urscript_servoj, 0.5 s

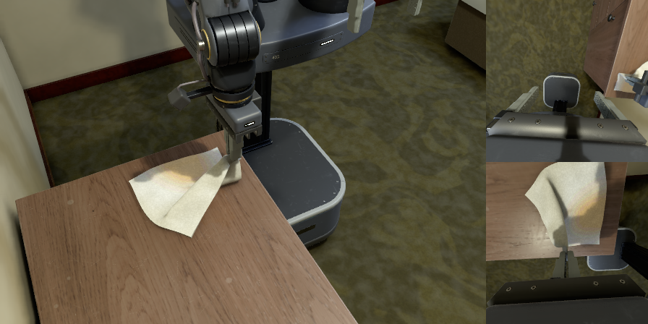R joints -7 30 -25 106 -12 42 82, 435 -307 877, 0 0 -100, -100 -3 0, 3. L joints -40 37 -1 76 -15 81 43, 444 -38 1074, 0 0 -100, 0 -100 0, 110. Torso joints 500. Camera 973 -549 1470, -62 30 -73, 44 90 -1
servoj([-0.1201, 0.5172, -0.4302, 1.8539, -0.2011, 0.7294, 1.4309]) # right
rq_move(247) # right
servoj([-0.6924, 0.6447, -0.0213, 1.3200, -0.2630, 1.4064, 0.7473]) # left
rq_move(0) # left
set_torso([0.500])

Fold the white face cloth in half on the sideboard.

servoj([-0.1060, 0.4878, -0.4557, 1.9893, -0.2256, 0.6140, 1.4234]) # right
rq_move(254) # right
